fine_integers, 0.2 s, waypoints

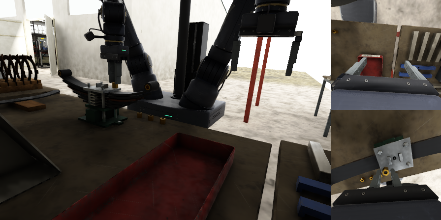R 391 -50 153, 0 0 -100, -19 -98 0, 27. L 376 423 233, 0 0 -100, 0 100 0, 110. Base. Camera 914 484 258, -82 -49 -28, -53 85 5
39060,-5039,15305,31254,-2937,-17,2714,37647,42333,23349,2,-31396,19,11000,0,0,0

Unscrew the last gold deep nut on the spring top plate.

39093,-4990,15274,29517,-10729,18,2714,37644,42327,23354,1,-31399,15,11000,0,4,0
